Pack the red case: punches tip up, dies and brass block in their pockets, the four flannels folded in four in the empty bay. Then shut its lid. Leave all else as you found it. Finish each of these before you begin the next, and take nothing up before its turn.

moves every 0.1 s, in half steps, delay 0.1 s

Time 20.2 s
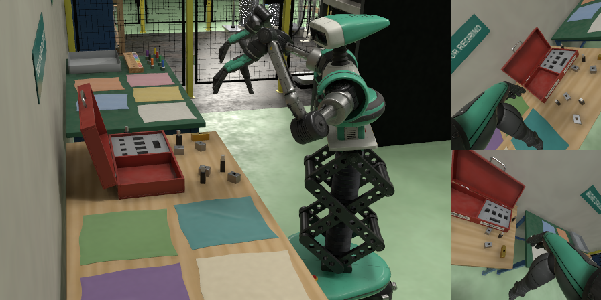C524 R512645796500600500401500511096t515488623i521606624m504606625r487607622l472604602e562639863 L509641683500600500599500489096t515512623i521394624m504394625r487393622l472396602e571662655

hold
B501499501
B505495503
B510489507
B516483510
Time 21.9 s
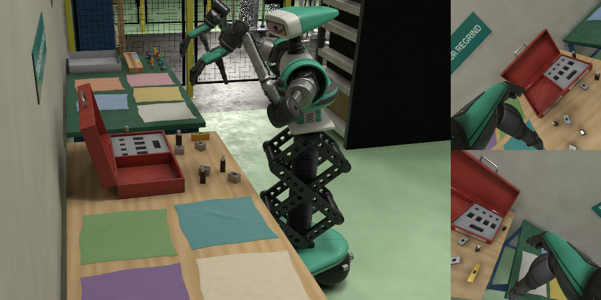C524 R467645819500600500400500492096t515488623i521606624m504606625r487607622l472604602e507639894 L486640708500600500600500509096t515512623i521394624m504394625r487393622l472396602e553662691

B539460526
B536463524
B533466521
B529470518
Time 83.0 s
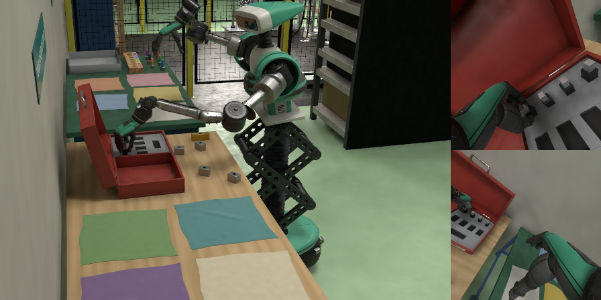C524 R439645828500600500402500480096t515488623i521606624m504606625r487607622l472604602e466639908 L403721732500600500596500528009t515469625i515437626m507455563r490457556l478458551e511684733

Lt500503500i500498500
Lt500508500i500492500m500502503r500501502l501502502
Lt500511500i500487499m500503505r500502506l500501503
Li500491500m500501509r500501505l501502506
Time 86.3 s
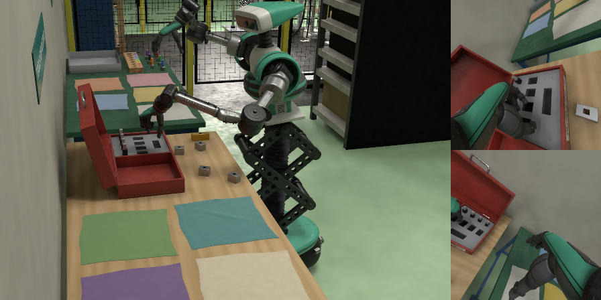C524 R439645828500600500402500480096t515488623i521606624m504606625r487607622l472604602e466639908 L431709748499600500576500435027t515482625i515425626m506456574r490460566l479461560e527682721

L540504521500538498500
L538504521500538500500
L538502521500538500500
L538502521500538498500
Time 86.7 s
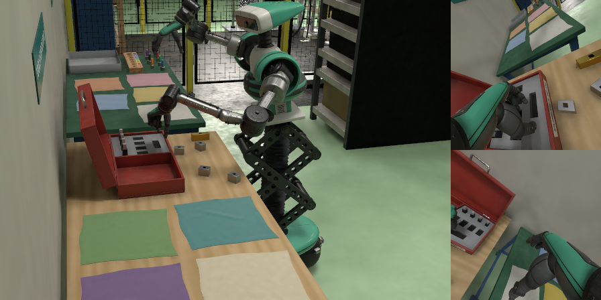C524 R439645828500600500402500480096t515488623i521606624m504606625r487607622l472604602e466639908 L439710753499600499556500417027t515482625i515425626m506456574r490460566l479461560e529683721

L538502523500538498500e503496497
L540504523500540500500
L540504521500540500500
L538504521500538498500
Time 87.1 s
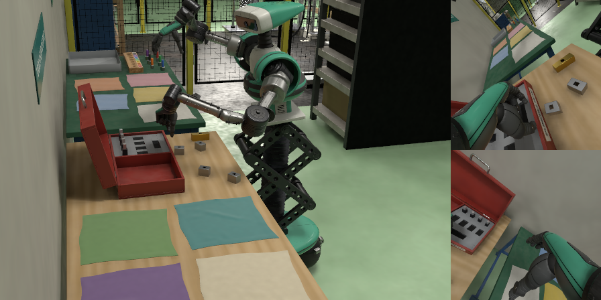C524 R439645828500600500402500480096t515488623i521606624m504606625r487607622l472604602e466639908 L446710757499600499534500406027t515482625i515425626m506456574r490460566l479461560e530682720

L532502520500532498500
L527502516500528500500
L522502511500522500500
L517502508500516498500
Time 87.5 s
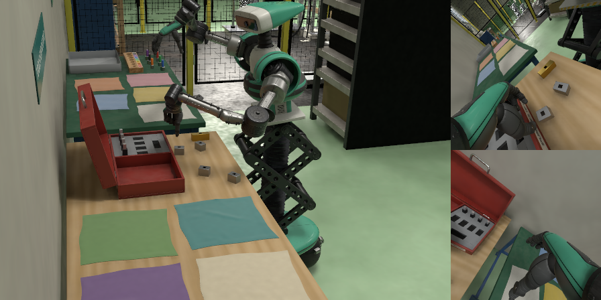C524 R439645828500600500402500480096t515488623i521606624m504606625r487607622l472604602e466639908 L453711761499600500509500400027t515482625i515425626m506456574r490460566l479461560e530683720

L509500504
hold
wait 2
Lt500503501i500495501m500500504
Lt500512501i502486501m499498520
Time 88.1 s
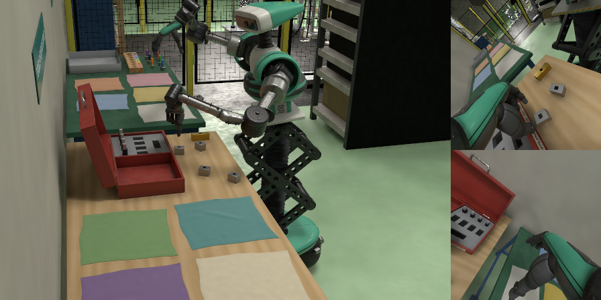C524 R439645828500600500402500480096t515488623i521606624m504606625r487607622l472604602e466639908 L455711762500600500504500400027t515482625i515425626m506456574r490460566l479461560e530683721

Lt500522500i506476500m499477542
Lt501525498i505479499m499445545
Lt501519497i506484497m501446529
Lm501460509
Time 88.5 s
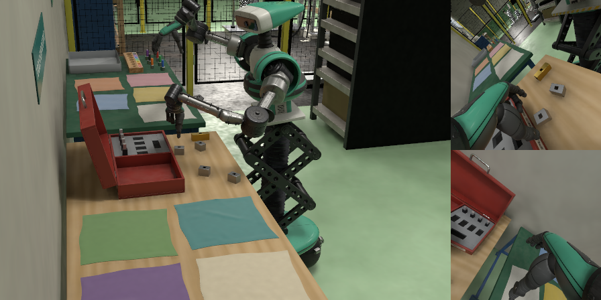C524 R439645828500600500402500480096t515488623i521606624m504606625r487607622l472604602e466639908 L455711762500600500504500400068t515502625i520402626m505436616r490460566l479461560e530683721

Lt500504499m501482500
hold
hold
hold
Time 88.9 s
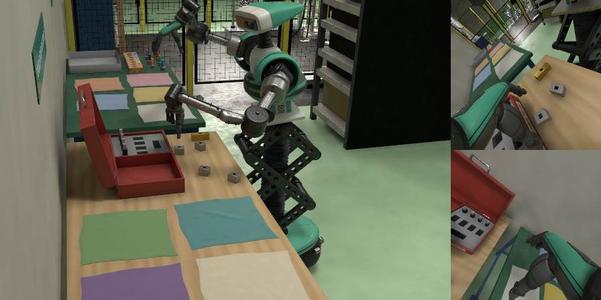C524 R439645828500600500402500480096t515488623i521606624m504606625r487607622l472604602e466639908 L455711762500600500504500400096t515512623i523399626m506394625r490460566l479461560e530683721

hold
L500504500t500493501i501500500m500503500
L500508502t500488501i501505500m500509500
L502514502t500485501i501509500m500512500
L502516500t500487500i500506499m500512500
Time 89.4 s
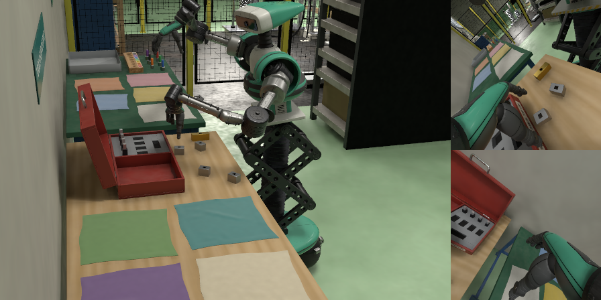C524 R439645828500600500402500480096t515488623i521606624m504606625r487607622l472604602e466639908 L455712762500600500504500400092t515506624i524402627m506397625r490460566l479461560e530684721

L500518500t500488500m500512500
L500518500t500488500i500505499m500512500
L500518500t500493500i500510499m500512500
L500518498t500495500i500510500m501505500
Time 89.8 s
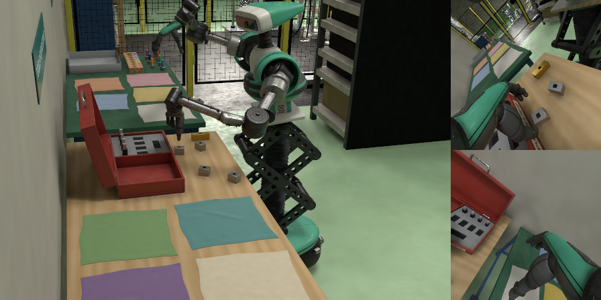C524 R439645828500600500402500480096t515488623i521606624m504606625r487607622l472604602e466639908 L455715762500600500504500400068t515492624i524408626m506411625r490460566l479461560e531685721

L500518500i500505500m501505500
L502518500i500505500m500503500
L502518500t500498500i500502500
L500518500t500499500
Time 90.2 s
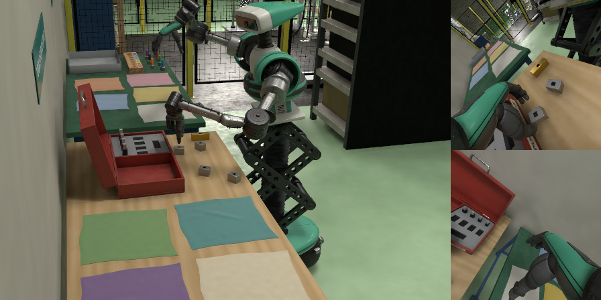C524 R439645828500600500402500480096t515488623i521606624m504606625r487607622l472604602e466639908 L455720762500600500504500400051t515485624i524419626m507421625r490460566l479461560e532686721

L500516500t500498500i500501500m500502500
L500514500t500501500m501500500
L500510500t500501500m500499500
L500506500t500501500m500499500
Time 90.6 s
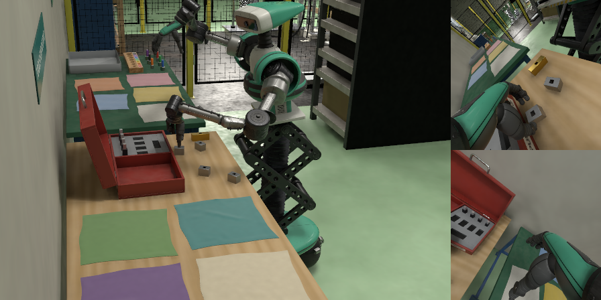C524 R439645828500600500402500480096t515488623i521606624m504606625r487607622l472604602e466639908 L455723762500600500504500400047t515484624i524421625m506423625r490460566l479461560e532687721

L502502500500500502500
hold
hold
L500500500
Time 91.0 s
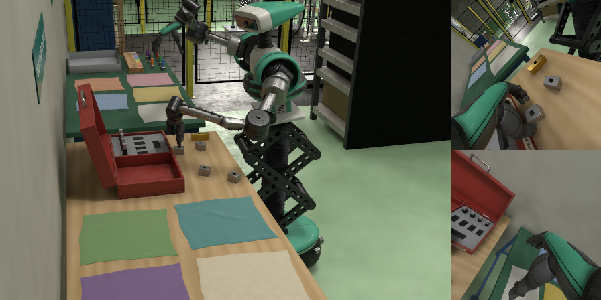C524 R439645828500600500402500480096t515488623i521606624m504606625r487607622l472604602e466639908 L455724762499600500504500400049t515485624i524421625m506422625r490460566l479461560e533687721

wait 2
L500508502500498498500
L500518502502496498500
L500526502
L500528500
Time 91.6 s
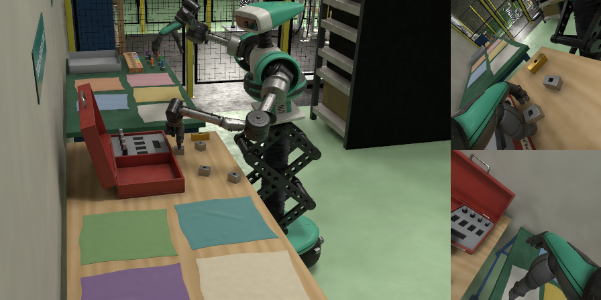C524 R439645828500600500402500480096t515488623i521606624m504606625r487607622l472604602e466639908 L455727762500600501506501400049t515485624i524421625m506422625r490460566l479461560e533688722

L500524500
L500518500
L500510500
hold
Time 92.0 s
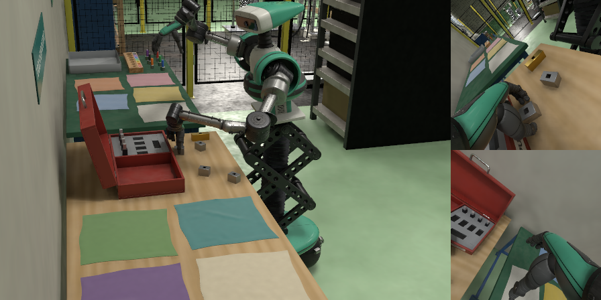C524 R439645828500600500402500480096t515488623i521606624m504606625r487607622l472604602e466639908 L455731762500600501506501400049t515485624i524421625m506422625r490460566l479461560e533689722

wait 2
Lt500495500i500505500m500505500
hold
Li500505500m500505500
Lt500496500i500505500m500505500
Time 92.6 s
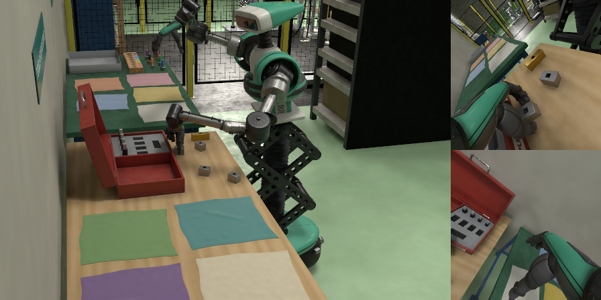C524 R439645828500600500402500480096t515488623i521606624m504606625r487607622l472604602e466639908 L455731762500600501506501400044t515483624i524424626m506424625r490460566l479461560e533690722

Lt500496500i500505500m500505500
Li500505500m500505500
Lt500496500i500505500m500505500
Lt500496500i500505500m500505500
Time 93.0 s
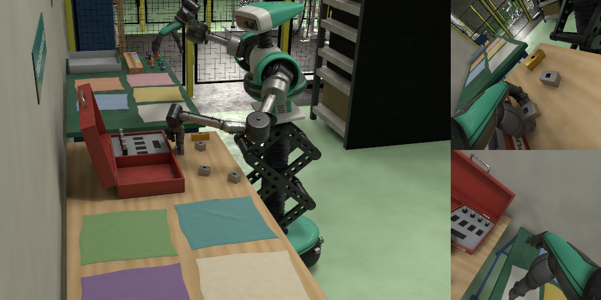C524 R439645828500600500402500480096t515488623i521606624m504606625r487607622l472604602e466639908 L455731762500600501506501400032t515477624i524430626m506431625r490460566l479461560e533690722

Lt500496500i500501500m500499500
Li500502499m500502499
Lt500490498i499506499m500505498r500500498l500499498
Lt501483495i499510497m500510497r500500497l501500497
Lt501481494i499511497m499510496
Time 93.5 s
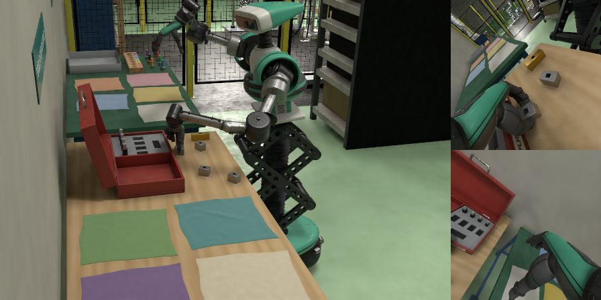C524 R439645828500600500402500480096t515488623i521606624m504606625r487607622l472604602e466639908 L455731762500600501506501400026t515474625i524433626m506433625r490460565l479461558e533690722

Lt501480494i499512497m499511497r500500497l501500497
Lr500500497
Lt502480494l500500498
Lm500510496r500500497l500500498
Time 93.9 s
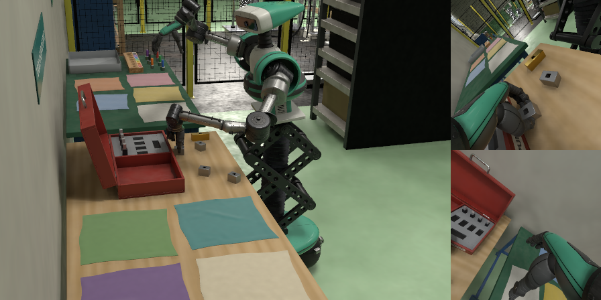C524 R439645828500600500402500480096t515488623i521606624m504606625r487607622l472604602e466639908 L455731762500600501506501400025t515474624i524434626m506434626r490460561l479461555e533690722

L500496500
L500488500r500499497l500499498
L500474500
L500456500
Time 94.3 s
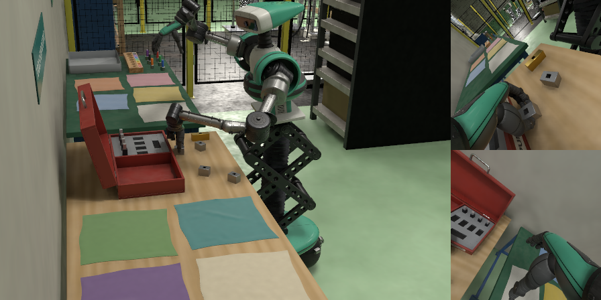C524 R439645828500600500402500480096t515488623i521606624m504606625r487607622l472604602e466639908 L455730762500600501506501400025t515474624i524435626m507435625r490460558l479460553e533689722

L502442500498500500500r500499499l500499499
L500428502
L491420504e481474496
L467434511500496500500r499499499l500499499
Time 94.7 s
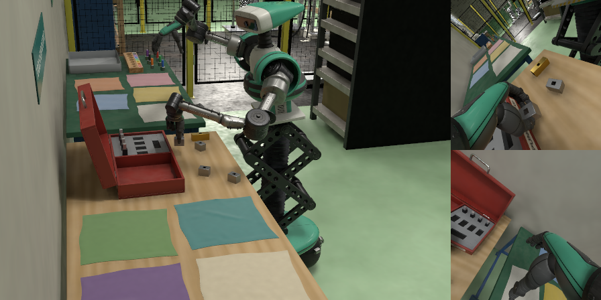C524 R439645828500600500402500480096t515488623i521606624m504606625r487607622l472604602e466639908 L454718762500600500506500400025t515474624i524435626m507435625r490459557l478459552e532687721

L443456518500492500500
L425480522500488500500
L417490524500488500500
L417498524498488502500
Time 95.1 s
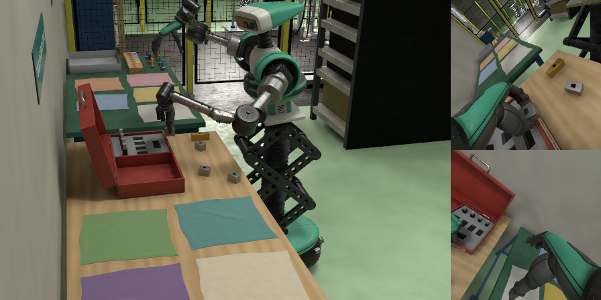C524 R439645828500600500402500480096t515488623i521606624m504606625r487607622l472604602e466639908 L442711765501600500512500401025t515474624i524435626m507435625r490458556l478458551e522684725

L417498524498488502500
L417498524500488502500
L415498524500488502500
L415500524500486502500
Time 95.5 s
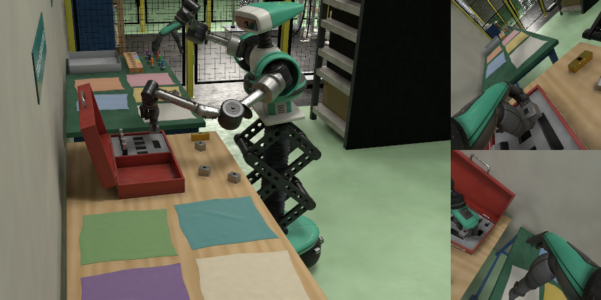C524 R439645828500600500402500480096t515488623i521606624m504606625r487607622l472604602e466639908 L425711770501600500520500402025t515474624i524435626m507435625r490458556l478458551e508682735

L421504523500486502500
L438518519500490502500
L460532511
L483538504
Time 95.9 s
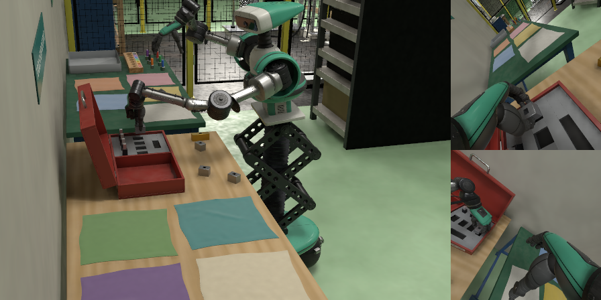C524 R438645828500600500402500480096t515488623i521606624m504606625r487607622l472604602e466639908 L411713774502600500527500404025t515474624i524435626m507435625r490458556l478458551e496677747

L496532499
hold
L500504500
hold
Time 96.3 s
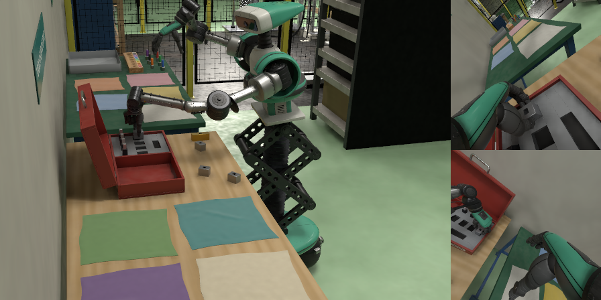C524 R439645828500600500402500480096t515488623i521606624m504606625r487607622l472604602e466639908 L410719774501600500527500404025t515474624i524435626m507435625r490458556l478458551e495678750

hold
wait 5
L500496500
L500498502
L500502502
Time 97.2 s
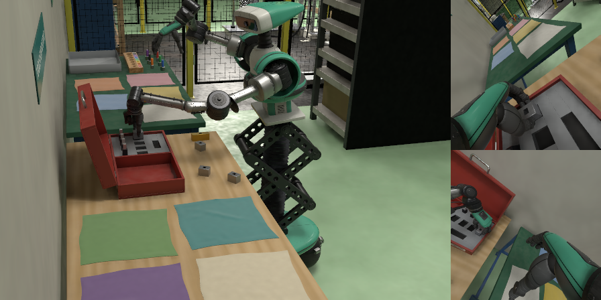C524 R439645828500600500402500480096t515488623i521606624m504606625r487607622l472604602e466639908 L410719774501600500527500404025t515474624i524435626m507435625r490458556l478458551e495678750

L500506500
L502506500
L502506500t503479494r500499499
L502506500
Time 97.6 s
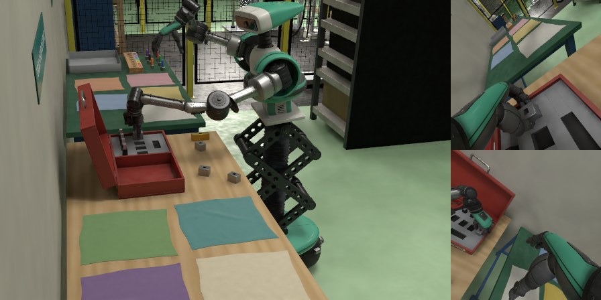C524 R439645828500600500402500480096t515488623i521606624m504606625r487607622l472604602e466639908 L410720775501600500527500404025t515474624i524435626m507435625r490458556l478458551e495679750

L500508500
L500508500
L502508500
L502506500
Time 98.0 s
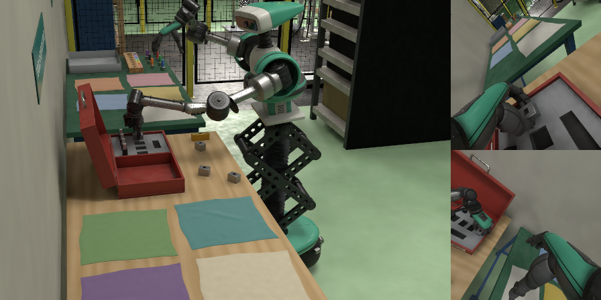C524 R439645828500600500402500480096t515488623i521606624m504606625r487607622l472604602e466639908 L409722774501600500527500404025t516474624i524435626m507435625r490457556l478458551e495679750

L500504500
hold
L500498500
hold
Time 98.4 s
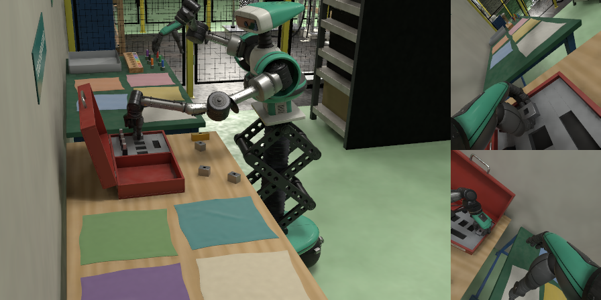C524 R439645828500600500402500480096t515488623i521606624m504606625r487607622l472604602e466639908 L409723775500600500527500404025t516474624i524435626m507435625r490457556l478458551e495680751

hold
hold
L502498500
hold
Lt502484496i498508498m499507498
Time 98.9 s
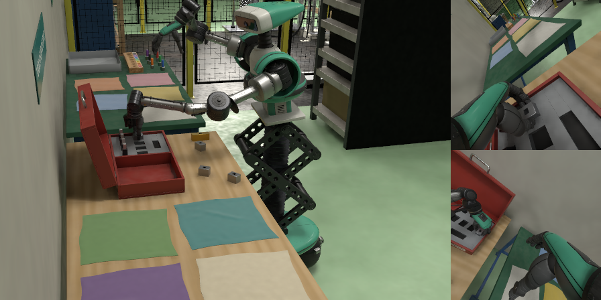C524 R439645828500600500402500480096t515488623i521606624m504606625r487607622l472604602e466639908 L409723775500600500527500404025t516474624i524435626m507435625r490457556l478458551e495680751

Lt501495499i499503499m500502499
Lt500501500i500499500m500499500
L500500500t500501500i501499500m500499500
Lt500501500i501498500m500498500
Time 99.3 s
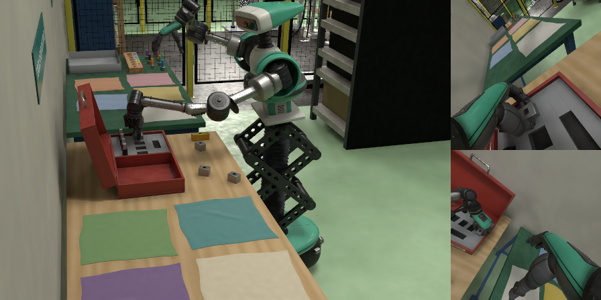C524 R439645828500600500402500480096t515488623i521606624m504606625r487607622l472604602e466639908 L410723775500600500527500404027t516476625i524434626m506434625r490457556l478458551e495680750

Lt500502500i500498500m500497500
Lt500504500i500494500m500494500r500501501l500501501
Lm500493500r500501502
Lt500501500i500497500m500493500r500502506l501502505
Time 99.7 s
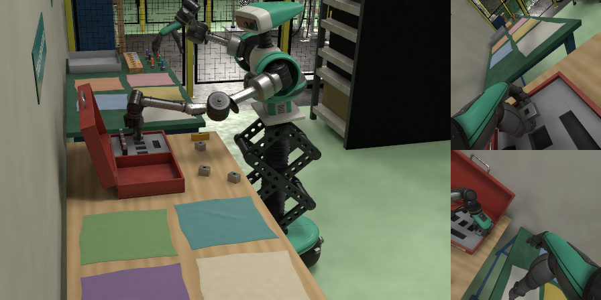C524 R439645828500600500402500480096t515488623i521606624m504606625r487607622l472604602e466639908 L410723774500600500527500404034t516479625i524429626m506432625r490458556l478459551e495680751

Lt499499500m500493501r500501505l501501503
Lm500493501l501501506
Lr500500502
Lr500500502l500501504
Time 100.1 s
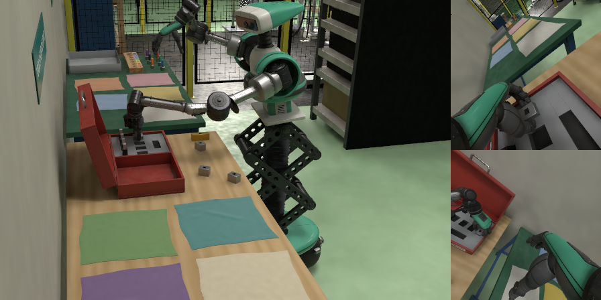C524 R439645828500600500402500480096t515488623i521606624m504606625r487607622l472604602e466639908 L410723774500600500527500404036t515479625i524428626m506429624r490459562l479460556e495680750

Lm500493502r500500502l500500502
Lr500500502
Lr500500502
L500490502r500500502
L500468502
L514448503500498502500
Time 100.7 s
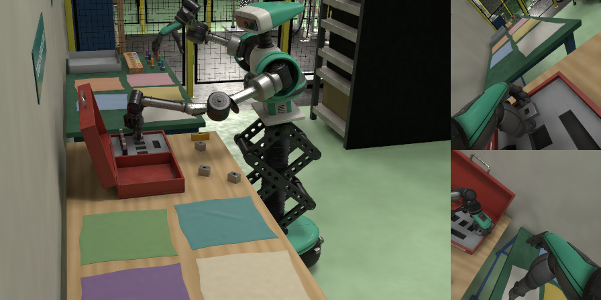C524 R439645828500600500402500480096t515488623i521606624m504606625r487607622l472604602e466639908 L410723774500600500528500404036t515479625i524428626m506428625r490459565l478461559e495679750

L541440501500494502500m500502500
L549454499500492500500m500505500
L531474497m500505499
hold
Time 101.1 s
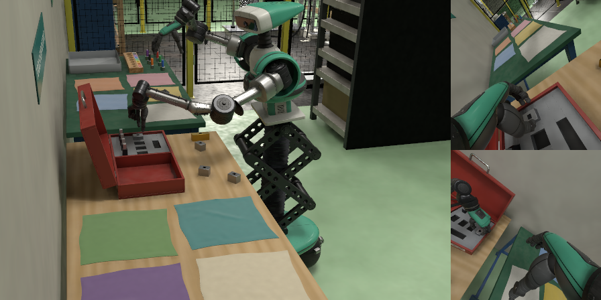C524 R439645828500600500402500480096t515488623i521606624m504606625r487607622l472604602e465639908 L415712775499600499531500405038t515479625i524428626m506425626r490459566l478461559e500681743

hold
hold
L545500500500492500500t500502500i499498500m500498500
L590502500500482500500t500508500i499492500m500492500
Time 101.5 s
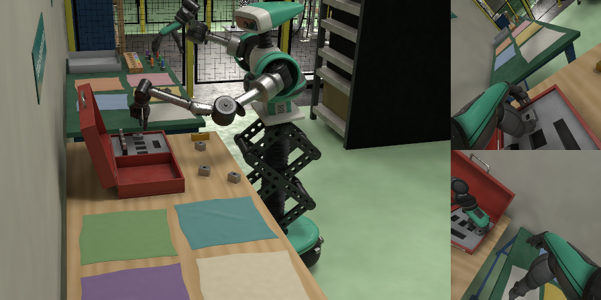C524 R438645828500600500402500480096t515488623i521606624m504606625r487607622l472604602e466639908 L416711774500600500531500405036t515479625i524428626m506428625r490459566l478461559e501681742

L617504498500478500500t500512500i500488500m500488500
L617504498502478498500e609518426
L617504500502480498500m500495500
L615504502500480498500
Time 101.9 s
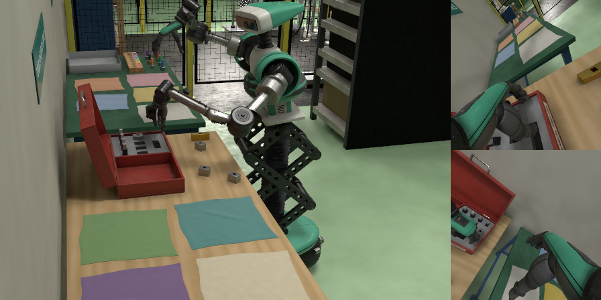C524 R439645828500600500402500480096t515488623i521606624m504606625r487607622l472604602e466639908 L436712774499600499544500410057t515489625i524417626m506417625r490459566l478461559e520688728

L615506502500478498500
L613506499500478498500
L613506499502476498500
L604510501502478498500
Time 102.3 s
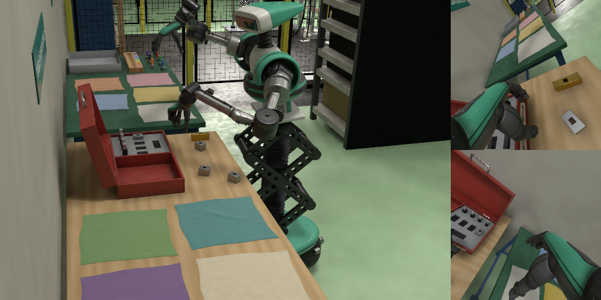C524 R439645828500600500402500480096t515488623i521606624m504606625r487607622l472604602e466639908 L459713774499600499557500418060t515491625i524415626m506416625r490459566l478461559e543683716

L578530501501486496500
L547550502
L518552500
L506542499
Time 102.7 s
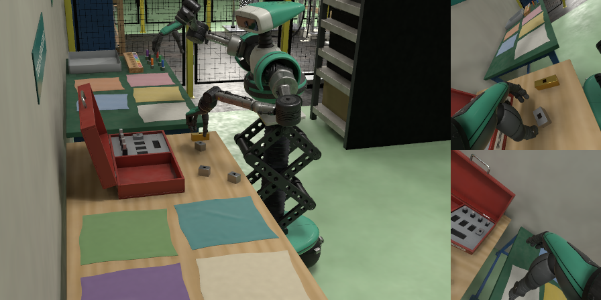C524 R439645828500600500402500480096t515488623i521606624m504606625r487607622l472604602e466639908 L475718775500600499565500424060t515491625i524415626m506416625r490459566l478461559e560667711

L500524500
hold
hold
hold
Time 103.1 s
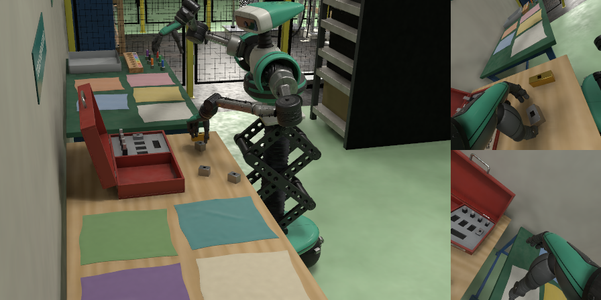C524 R439645828500600500402500480096t515488623i521606624m504606625r487607622l472604602e466639908 L476724775500600500565500424060t515491625i524415626m506416625r490459566l478461559e561668711

hold
L501508496500498500500
L499518496502496500500
L501526496502496500500
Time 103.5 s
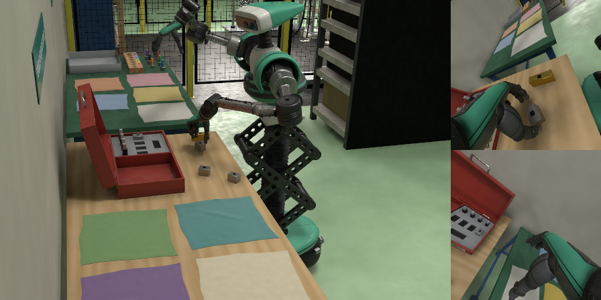C524 R439645828500600500402500480096t515488623i521606624m504606625r487607622l472604602e466639908 L476725774500600500565500424060t515491625i524415626m506416625r490459566l478461559e561668711

L500528498
L500524498
L500518500
hold
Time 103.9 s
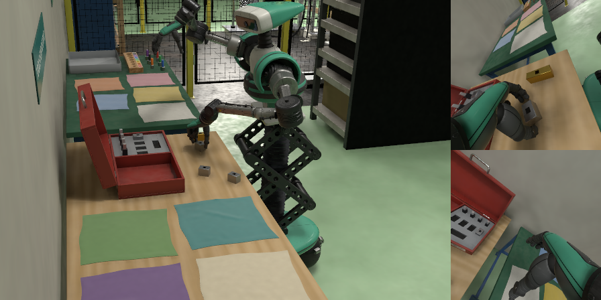C524 R439645828500600500402500480096t515488623i521606624m504606625r487607622l472604602e466639908 L476730774500600500567500425060t515491625i524415626m506416625r490459566l478461559e561669712

hold
hold
Lt500494500i500504500m500505500
hold
Lm500505500
